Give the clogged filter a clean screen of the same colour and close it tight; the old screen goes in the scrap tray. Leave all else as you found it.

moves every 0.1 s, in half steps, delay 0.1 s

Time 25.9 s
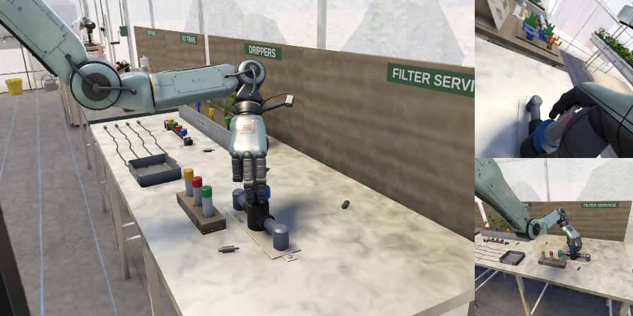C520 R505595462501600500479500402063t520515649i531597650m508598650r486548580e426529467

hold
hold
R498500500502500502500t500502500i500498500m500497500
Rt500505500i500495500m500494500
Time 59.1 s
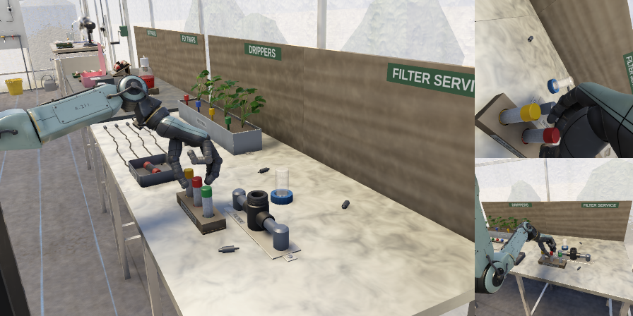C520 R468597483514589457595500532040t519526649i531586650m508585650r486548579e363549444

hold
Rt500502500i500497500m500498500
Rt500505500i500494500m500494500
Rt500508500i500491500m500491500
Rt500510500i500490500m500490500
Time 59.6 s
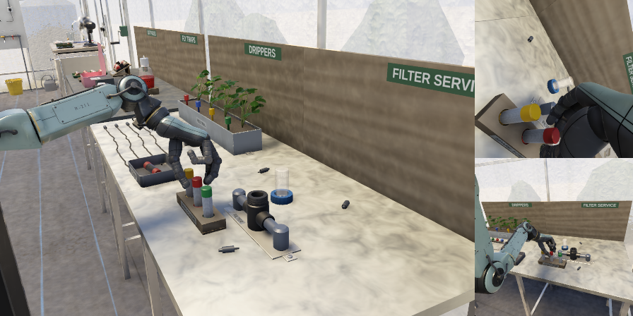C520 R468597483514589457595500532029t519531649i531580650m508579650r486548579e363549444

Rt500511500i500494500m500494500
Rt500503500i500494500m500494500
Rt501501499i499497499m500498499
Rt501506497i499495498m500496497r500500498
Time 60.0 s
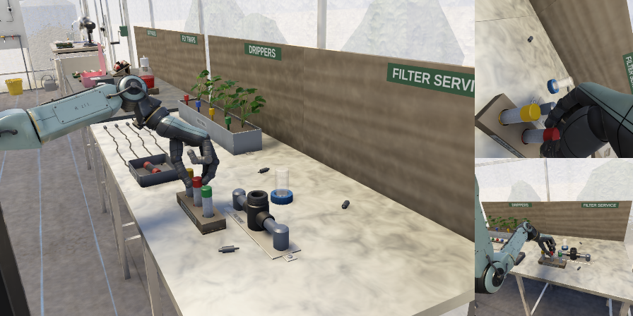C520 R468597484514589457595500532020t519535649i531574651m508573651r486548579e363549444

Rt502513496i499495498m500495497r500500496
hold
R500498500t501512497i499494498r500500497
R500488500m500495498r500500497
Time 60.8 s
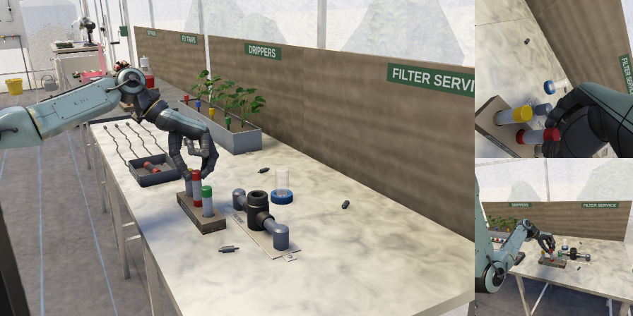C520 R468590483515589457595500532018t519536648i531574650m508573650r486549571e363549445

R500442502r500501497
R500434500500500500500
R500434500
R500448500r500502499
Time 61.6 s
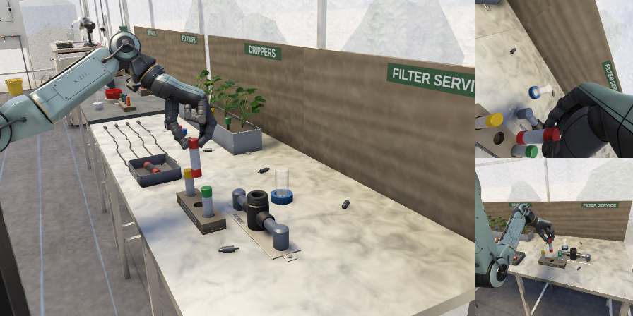C520 R468572484515589457595500532018t519536648i531574650m508573650r486552567e367549447

hold
R502498498
R513490491500494504500
R529482484501488508500
R548474474501480512500
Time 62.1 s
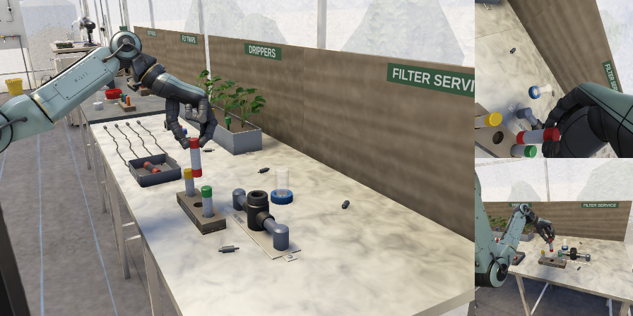C520 R470571482514590458593502535018t519536648i531574650m508573650r486552567e370549449

R561470465501472514500
R571474458503466512500
R576482454505464508500
R578494449506462500500
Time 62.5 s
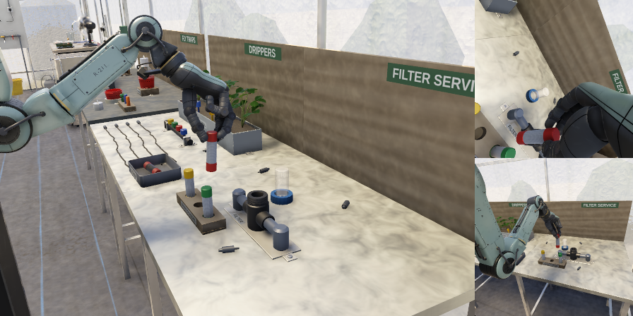C520 R487565473515592464581510558018t519536648i531574650m508573650r486552567e383548452

R580508447507462491500
R570524454505468488500
R551534466505476488500
R530536479503486490500
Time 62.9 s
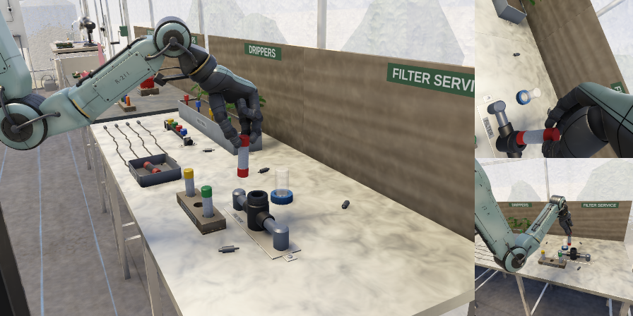C520 R502569464529592473564502577018t519536648i531574650m508573650r486552567e390547449

R513534493501494494500
R502524500
hold
hold
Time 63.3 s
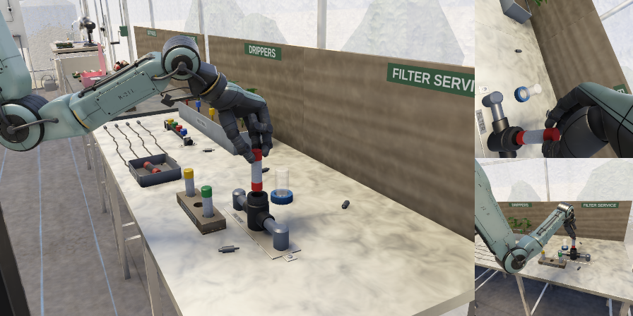C520 R504574463532591475562500578018t519536648i531574650m508573650r486552567e389547449

hold
R500504500
R500508502
R502508502
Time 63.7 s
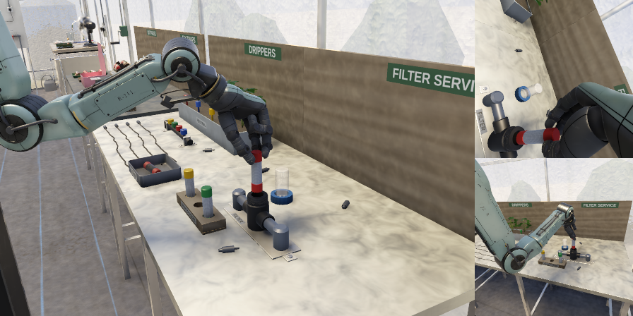C520 R504575463532591475562500578018t519536648i531574650m508573650r486552567e389547449

R502508500
R502510500
R500510500
R498510500
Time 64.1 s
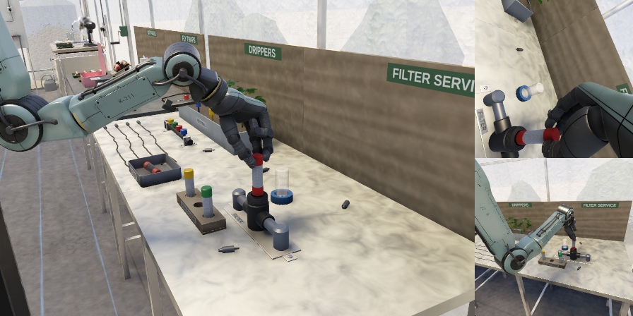C520 R505577463532591475562500578018t519536648i531574650m508573650r486552567e389547449

R498510500
R500510500
R500510500
R500508500t502512497
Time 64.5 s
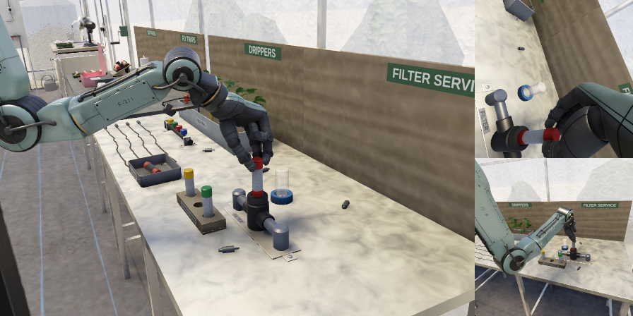C520 R505579463532591475562500578018t519536648i531574650m508573650r486552567e388547449

R500508500
R500506500
hold
hold
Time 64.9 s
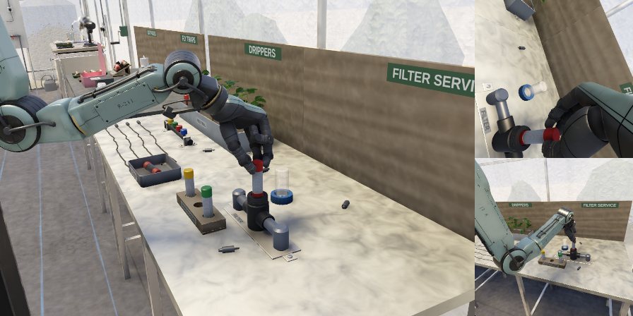C520 R505580463532591475562500578018t519536648i531573650m508573649r486552567e388547449

hold
Rt501506499i499497499m500498499
Rt500499500i500501500m500500501
R500500500m500501500
Ri500501500
Rt500499500i500501500m500501499
Ri500502500m500502500
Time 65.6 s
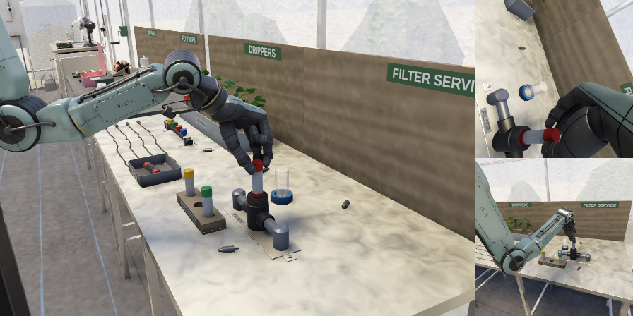C520 R505580463532591475562500578022t519534648i531575650m508575650r486552567e388547449

Rt500495500i500506500m500506500r500499501
R500496500t500491500i500509500m500510500r500498505
R496478504t501489500i500511500m500512500r500497508
R493460511500498500500t501490500i500510500m500511500r500497508
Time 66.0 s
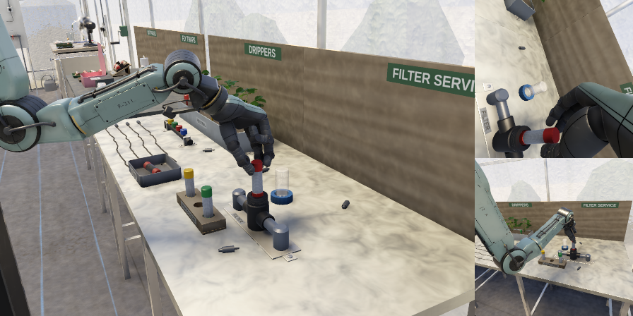C520 R505580463532591475562500578036t519528648i531583650m508583650r486550571e388547449

R496456524498494498500t500494500r500499506
R506464544498490496500t500498500r500500504
R520482569496486494500
R529502586495480492500
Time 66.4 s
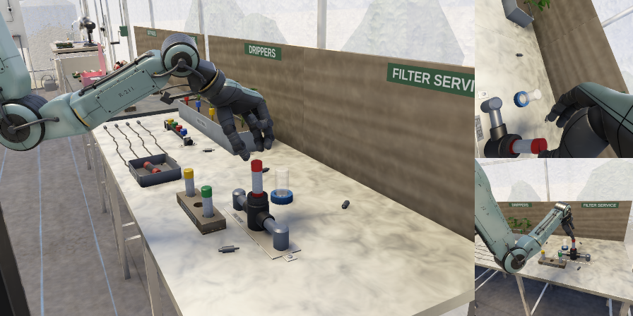C520 R505571470536590475558499582052t519520648i531591650m508592650r487548579e391546451

R534526594495478492500
R534542592495478492500
R527552582497480492500
R522554568499482492500
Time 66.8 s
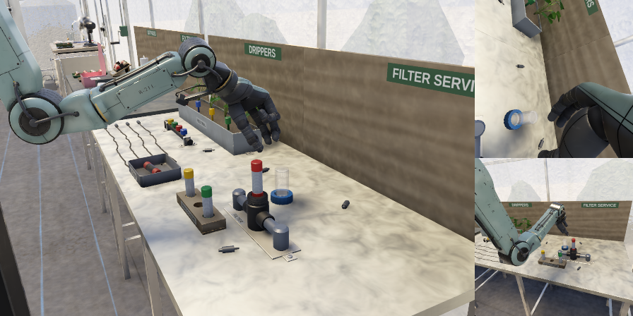C520 R513579493545587478543501590052t519521648i531591650m508592650r486549579e397545455

R516546549500486494500
R511530531500492496500
R505516516
hold
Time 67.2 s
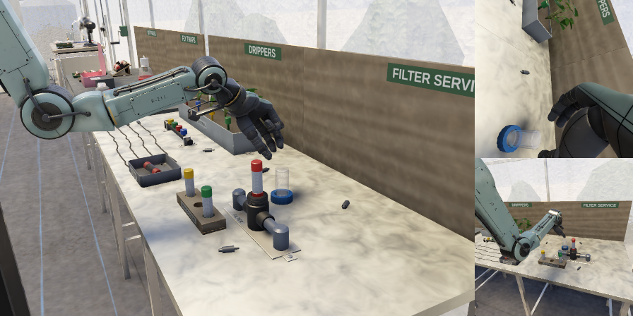C520 R516586501549585480536501593052t520521648i531591650m508592650r486549579e399544458

hold
hold
R504516498
R510532495
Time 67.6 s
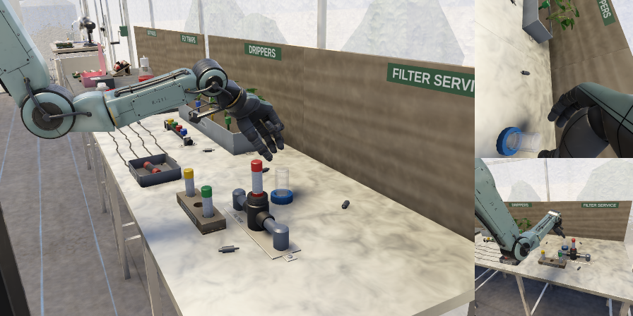C520 R516586501549585481536500593052t520521648i531591650m508592650r486549579e399544457

R514544495
R514550495
R513552493
R513548493
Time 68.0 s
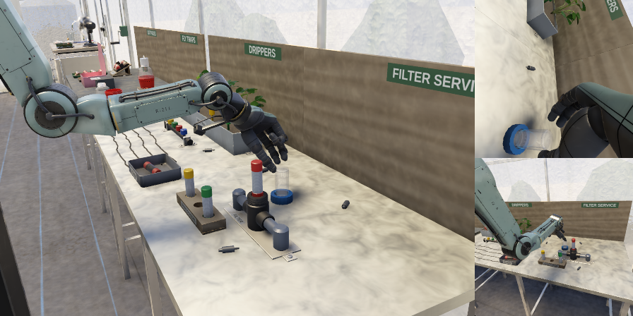C520 R519597500549585481536500593052t520521648i531591650m508592650r486549579e402543458

R510538495
R506528498
R504514500
hold
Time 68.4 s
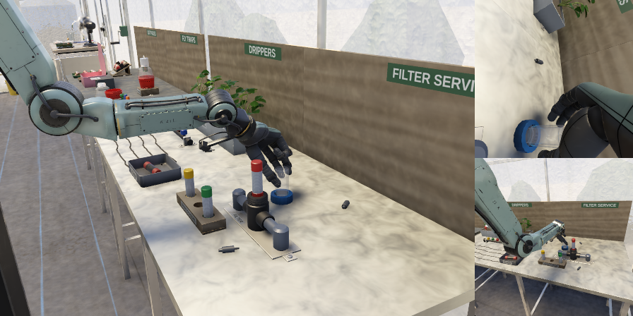C520 R521605499549585481536500593052t520521648i531591650m508592650r486549579e404542458

R500498500
hold
Rt500502500i500498500m500499500
Rt500506500i500495500m500495500
Rt500509500i500491500m500492500
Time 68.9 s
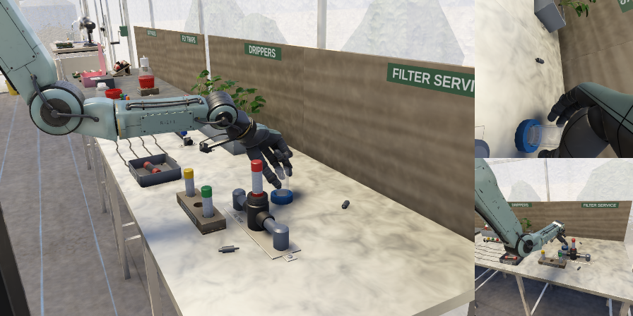C520 R521604499549585481536500593047t520523648i531589650m508590650r486549579e404542458

Rt500510500i500490500m500490500
Rt500510500i500489500m500490500
Rt500508500i500495500m500495500
Rt500501499i499498499m500500499
